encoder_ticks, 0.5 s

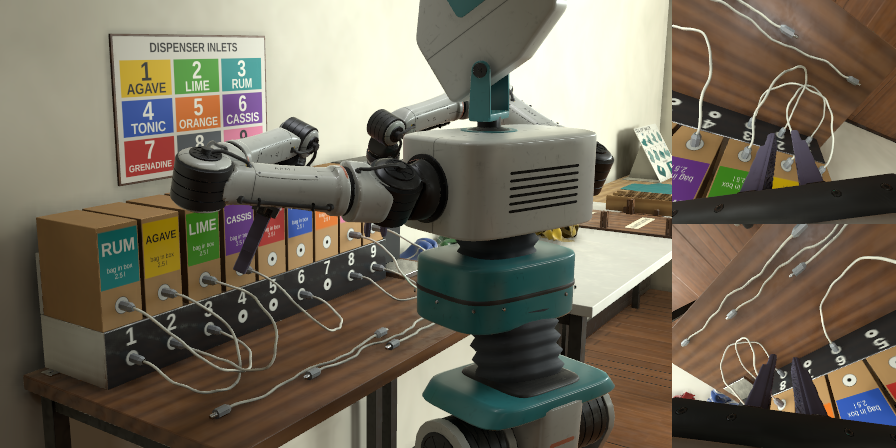R joints 114 8 -98 106 -89 92 -58, 427 -15 1060, 37 -18 -91, 44 90 0, 25. L joints 123 78 -105 142 -95 106 -67, 333 365 1060, 25 33 -91, -80 60 0, 25. Torso joints 397. Base. Camera -1009 1064 1451, 81 -55 -21, -56 -83 -1
3341,2139,931,3254,1031,3098,1392,25,3442,2938,859,3669,970,3254,1291,25,397,0,0,2048

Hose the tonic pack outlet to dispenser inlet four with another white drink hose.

3341,2138,930,3253,1031,3097,1391,25,3441,2935,859,3666,971,3257,1295,25,397,0,0,2166
